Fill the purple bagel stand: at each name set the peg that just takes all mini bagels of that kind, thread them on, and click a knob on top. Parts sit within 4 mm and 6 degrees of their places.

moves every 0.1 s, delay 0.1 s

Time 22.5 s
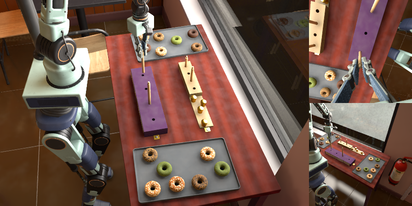C550 R485733518500600500424500435010e428601492

R498506502
R497511503
R497511503
R498509502
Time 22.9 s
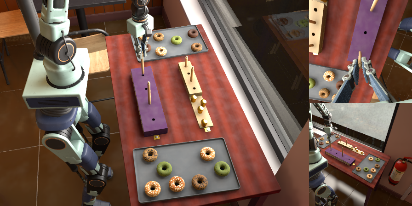C550 R484736518500600500424500435010e429602494

R499508501
R500507500
R500504500
hold
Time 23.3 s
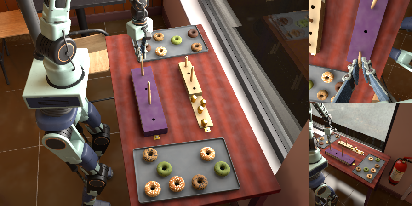C550 R483739519500600500424500435010e431603496

hold
R500506500
R500512500
R500516500
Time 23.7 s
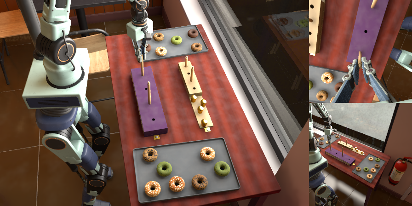C550 R483741519500600500424500435010e432603496

R500516499
R499515499
R499513499
R499509500
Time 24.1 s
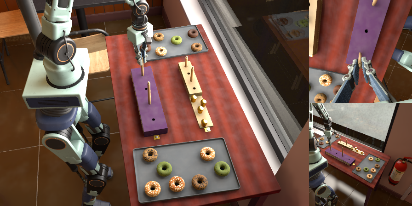C550 R483746519501600500424501435010e435605499

hold
hold
R499502499
R499499499
hold
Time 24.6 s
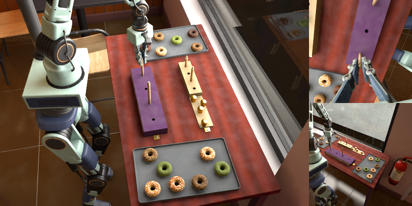C550 R483746519501600500424501435010e436605499

R500498500
hold
R500498500
hold
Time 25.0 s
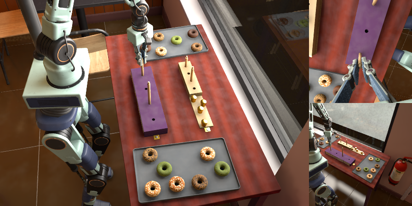C550 R483746519500600500424500435010e435605499

hold
R499499500500500500519
R499500500
R500501500
hold
